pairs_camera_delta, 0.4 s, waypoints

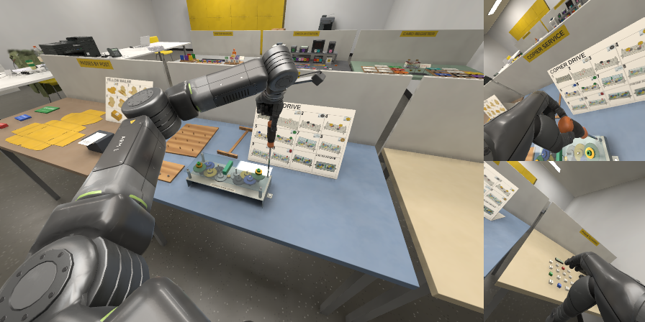R 575 281 210, 26 47 85, 50 -82 30, 96, tips 15 -12 123, 21 106 124, 4 106 125, -13 107 122, -28 104 102. L 103 -125 607, 3 77 64, 1 64 -77, 12, tips 15 -26 124, 16 -61 126, 7 -45 62, -11 -43 56, -22 -42 51. Base. Head 37 38. Camera 588, -3 -77 -64

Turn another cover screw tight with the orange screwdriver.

R: position x=-3 y=-1 z=-1 thumb thumb_x=+0 thumb_y=+0 thumb_z=+0 ring ring_x=+0 ring_y=+0 ring_z=+0 | L: position x=+5 y=+2 z=+0 rotation rx=+1.1 ry=+39.0 rz=+33.1 grip=-12 thumb thumb_x=+1 thumb_y=-10 thumb_z=-2 index index_x=+1 index_y=+9 index_z=-3 middle middle_x=+0 middle_y=+0 middle_z=+0 ring ring_x=+0 ring_y=+0 ring_z=+0 little little_x=+0 little_y=+0 little_z=+0 | base forward=+0 left=+0 turn_left=+0.0
